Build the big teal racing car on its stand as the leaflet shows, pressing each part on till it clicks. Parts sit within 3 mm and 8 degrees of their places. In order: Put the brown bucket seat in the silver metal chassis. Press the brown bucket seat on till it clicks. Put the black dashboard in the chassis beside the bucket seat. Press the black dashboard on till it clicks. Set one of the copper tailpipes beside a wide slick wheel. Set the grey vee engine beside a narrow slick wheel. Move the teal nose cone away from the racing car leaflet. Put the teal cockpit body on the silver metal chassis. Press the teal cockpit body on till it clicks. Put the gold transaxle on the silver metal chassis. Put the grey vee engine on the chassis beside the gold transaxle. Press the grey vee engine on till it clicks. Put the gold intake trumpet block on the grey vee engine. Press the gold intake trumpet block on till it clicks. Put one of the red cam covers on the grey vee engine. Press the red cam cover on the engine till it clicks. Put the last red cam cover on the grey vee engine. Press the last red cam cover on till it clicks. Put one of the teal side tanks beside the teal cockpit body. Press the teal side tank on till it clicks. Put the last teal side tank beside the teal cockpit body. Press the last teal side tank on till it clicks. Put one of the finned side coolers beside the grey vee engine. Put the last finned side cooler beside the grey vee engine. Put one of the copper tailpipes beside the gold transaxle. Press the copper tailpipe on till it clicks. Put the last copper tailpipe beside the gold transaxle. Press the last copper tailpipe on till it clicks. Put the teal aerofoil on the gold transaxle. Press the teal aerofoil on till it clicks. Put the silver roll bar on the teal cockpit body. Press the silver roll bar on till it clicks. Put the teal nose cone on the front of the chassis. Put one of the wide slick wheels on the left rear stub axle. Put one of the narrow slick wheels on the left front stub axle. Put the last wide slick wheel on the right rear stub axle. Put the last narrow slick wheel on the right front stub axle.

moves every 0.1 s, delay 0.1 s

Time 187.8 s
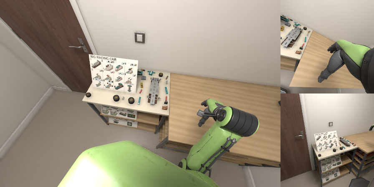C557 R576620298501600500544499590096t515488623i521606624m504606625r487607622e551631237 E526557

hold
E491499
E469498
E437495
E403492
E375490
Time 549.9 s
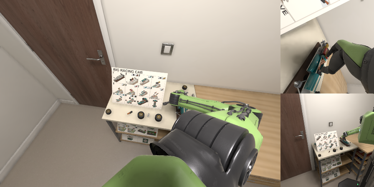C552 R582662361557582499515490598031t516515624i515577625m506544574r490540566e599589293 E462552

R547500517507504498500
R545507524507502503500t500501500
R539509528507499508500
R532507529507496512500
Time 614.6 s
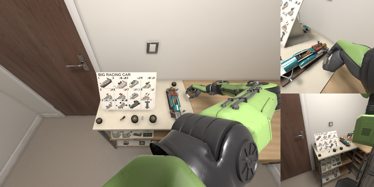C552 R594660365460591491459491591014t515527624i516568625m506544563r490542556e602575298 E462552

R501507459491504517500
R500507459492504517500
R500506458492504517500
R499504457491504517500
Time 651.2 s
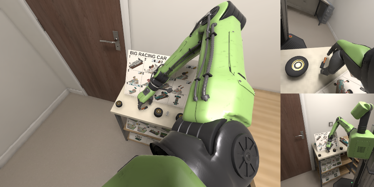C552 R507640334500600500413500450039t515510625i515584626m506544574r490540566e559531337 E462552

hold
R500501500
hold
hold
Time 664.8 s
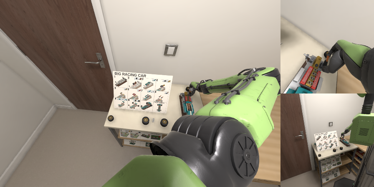C552 R602665382502600506512494599025t514519624i514574625m507545563r490543555e599562308 E462552

R499500499
hold
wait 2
R500501500
R500503500
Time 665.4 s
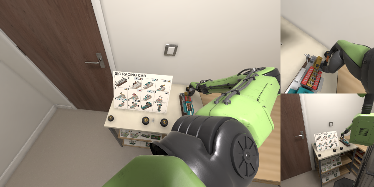C552 R601665382502600506512494599025t514519624i514574625m507545563r490543555e599563308 E462552

R500503500
hold
hold
Rt501519496i503481496
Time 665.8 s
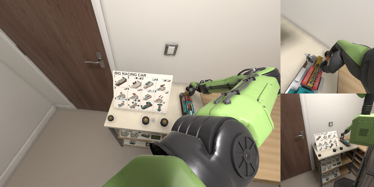C552 R601665382502600506511494599025t514519624i514574625m507545563r490543555e599562308 E462552

Rt500509499i501491499
Rt500499500i500501500
Rt500498500i499501500
Rt500497500i500503500
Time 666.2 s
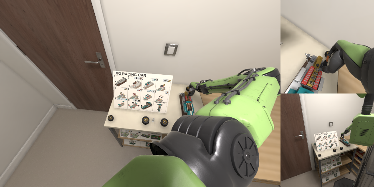C552 R601665382502600506511494599027t514518625i514575626m507545563r490543555e599562308 E462552

Rt500497500i500503500
Rt500497500i500503500
Rm500499502r500499502
hold
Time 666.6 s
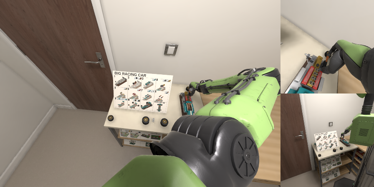C552 R601665382502600506512494599031t514516625i514579626m507545563r490543555e599562308 E462552

Rt500497500
Rt501497500m500500501
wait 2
R499499499t501496500
R499494499e500495500
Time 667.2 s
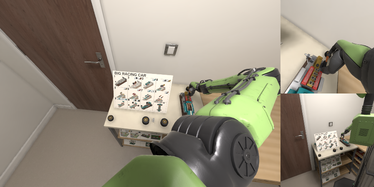C552 R601665382502600506511494599031t514515624i514579626m507544565r490542557e599562308 E462552

R499489499e500489500
R500487499e500488500
R500491499t500499500m500500502r500499502e500492500
R500497500t500502500i501500500m500500505r500499505e500498500
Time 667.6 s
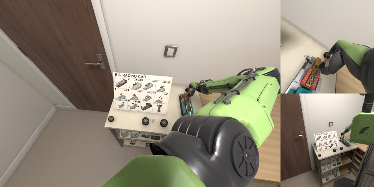C552 R601665382502600506511494599035t515512624i514579626m507544566r490542558e599562309 E462552

Rm500500506r500499506
Rm500500506r500499505
Rt500502500r500499504
Rt500502500i500497500m500500503
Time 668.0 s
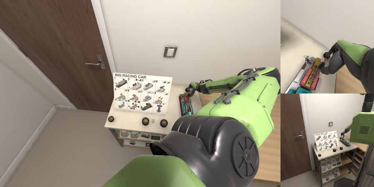C552 R601665382502600506512494599033t515514624i515579626m507544573r490540564e599562308 E462552

R500499498498500501500t500511500i500489500
R500499497496500501500t500512500i500487500r500500501
R500499496495500501500t500511500i501487500
R500500496495500501500t500511500i501487500
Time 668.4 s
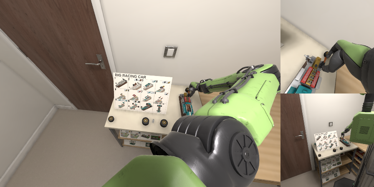C552 R601665381501600502512498599015t515525625i515566626m507544574r490540566e597560311 E462552

R499500497t499510500i500493500
R499500498498500500500t500505500i500497499
Rt500506498i501491497m500500499r500500499
Rt500503500i500498500m499500500r500501500
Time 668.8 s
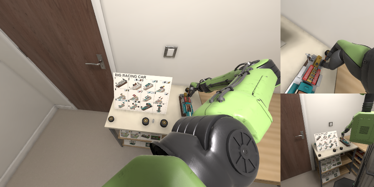C552 R601665380501600498511502599002t515534624i516558625m507544574r490540566e596558313 E462552

Rt501506498i501494498m500500499r500500499
Rt501512496i502490496m500500497r500500497
Rt500499500i500501500m500500501r500499500
Rt500501500i500500501m500500499r500500499
